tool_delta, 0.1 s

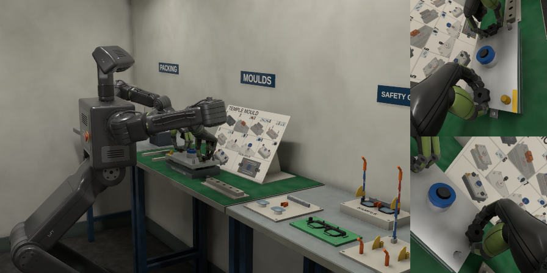R -5 517 2052, 0 100 2, 69 -2 72, 31, tips 11 19 124, 23 65 125, 7 64 124, -10 42 56, -22 42 51. L -114 512 2219, -1 100 -2, -90 0 43, 31, tips 14 -23 124, 23 -69 126, 6 -69 125, -10 -43 56, -22 -42 51. Base. Camera 600, 0 20 98, 100 1 0

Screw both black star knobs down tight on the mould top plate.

R503501500500500537485t508519496i499494498m500496499r500500500l500500500 L500499500500500537485t503483496i499510498m500507498r500500500l500500500 B500500500
